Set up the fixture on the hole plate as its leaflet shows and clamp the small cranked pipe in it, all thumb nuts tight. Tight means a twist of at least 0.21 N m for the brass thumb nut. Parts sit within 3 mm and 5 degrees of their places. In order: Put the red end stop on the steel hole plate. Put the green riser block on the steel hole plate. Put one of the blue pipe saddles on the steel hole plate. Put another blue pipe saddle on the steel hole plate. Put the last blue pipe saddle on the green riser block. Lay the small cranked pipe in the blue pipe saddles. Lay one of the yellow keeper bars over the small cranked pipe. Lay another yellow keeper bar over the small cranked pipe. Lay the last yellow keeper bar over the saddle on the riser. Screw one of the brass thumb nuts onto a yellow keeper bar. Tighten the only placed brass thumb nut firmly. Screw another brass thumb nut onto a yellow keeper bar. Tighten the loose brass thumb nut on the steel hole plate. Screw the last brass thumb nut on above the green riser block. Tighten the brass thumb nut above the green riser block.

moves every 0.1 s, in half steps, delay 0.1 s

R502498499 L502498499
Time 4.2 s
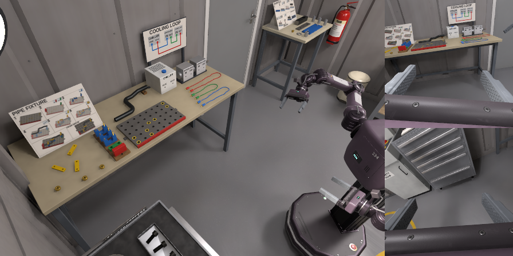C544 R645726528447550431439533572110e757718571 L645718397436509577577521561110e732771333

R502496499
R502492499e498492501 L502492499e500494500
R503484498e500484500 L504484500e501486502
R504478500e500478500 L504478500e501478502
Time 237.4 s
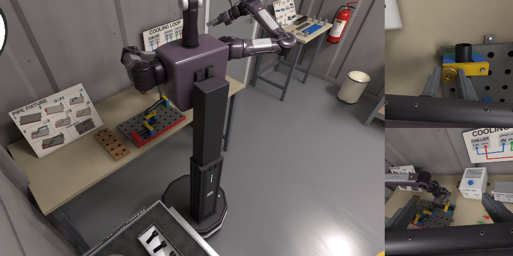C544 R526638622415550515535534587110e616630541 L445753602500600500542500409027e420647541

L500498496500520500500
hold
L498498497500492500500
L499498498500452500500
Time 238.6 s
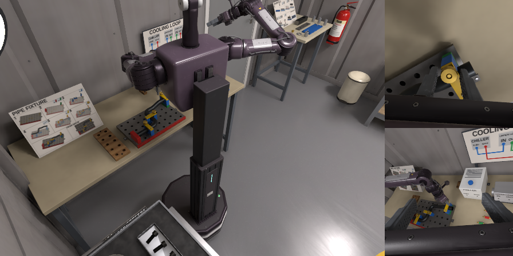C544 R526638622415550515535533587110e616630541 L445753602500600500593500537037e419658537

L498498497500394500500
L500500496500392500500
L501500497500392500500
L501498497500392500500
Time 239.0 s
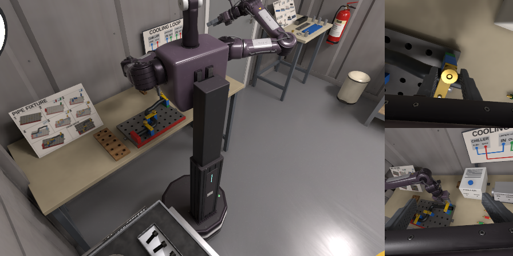C544 R526638622415550515535533587110e616630541 L445753602500600500545500589037e419662536

L500498496500392500500
L500498496500392500500
L500498496500394500500
L501498497500394500500
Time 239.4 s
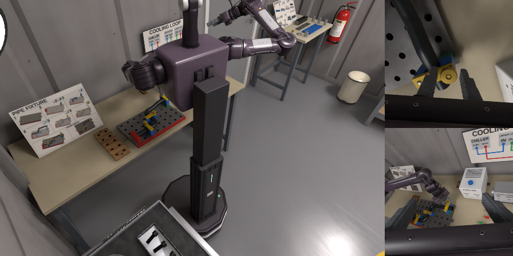C544 R526638622415550515535533587110e616630541 L445753602500600500455500589037e420667534

L501498497499392498500
L500500496499392498500
L500498496500392500500e510508501
L500498496500392500500
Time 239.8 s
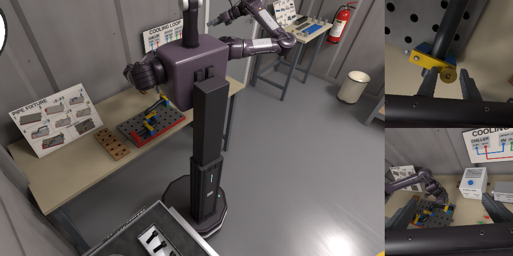C544 R526638622415550515535534587110e616630541 L445753602500600500407500536037e422670533

L500498496500394500500
L500500496500394500500
L501498497500392500500
L500498496500392500500
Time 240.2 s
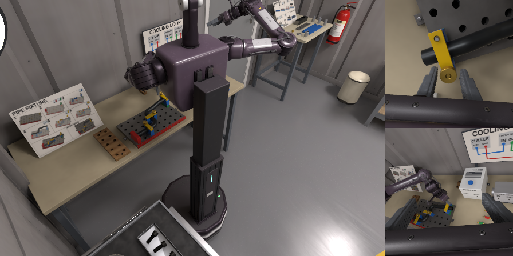C544 R526638622415550515535533587110e616630541 L445753602500600500416500446037e423674532

L501498497500400500500
L501498497500438500500
hold
hold
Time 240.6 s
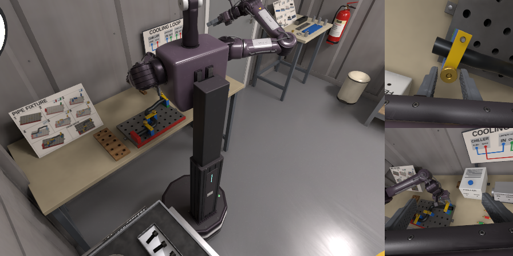C544 R526638622415550515535533587110e616630541 L445752602500600500450500413037e425675531

L500500496500500500463
hold
L500498496
hold
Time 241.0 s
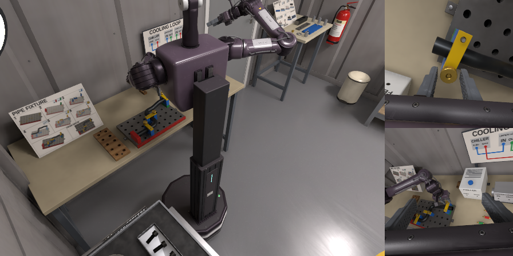C544 R526638622415550515535533587110e616630541 L445753602500600500451500413027e425676531

hold
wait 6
L498498494
hold
hold
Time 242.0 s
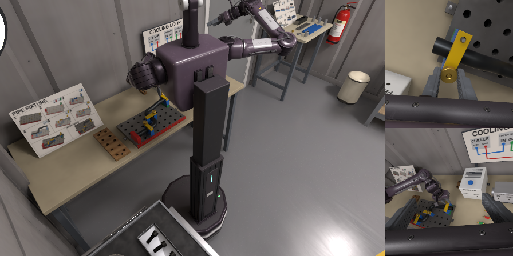C544 R526638622415550515535534587110e616630541 L445753602500600500451500413026e425676531

L500498496
L500498496500508500500
L500498496500548500500
L500498496500588500500
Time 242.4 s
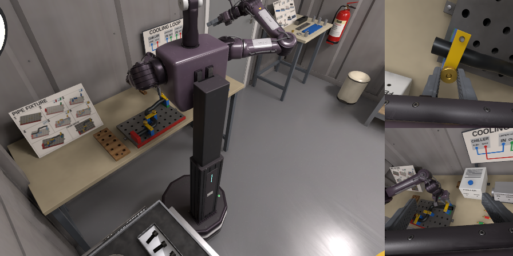C544 R526638622415550515535533587110e616630541 L445753602500600500437500422026e424675531

L500498496500604500500
L500498496500606500500
L500498496500608500500
L500498496500608500500
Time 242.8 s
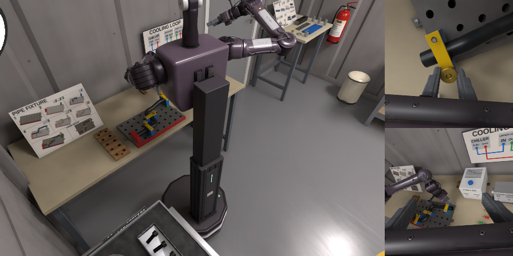C544 R526638622415550515535533587110e616630541 L445753602500600500400500493026e422672532

L500498496500608500500
L500498496500608500500
L500498496500608500500e499476513
L500498496500608500500
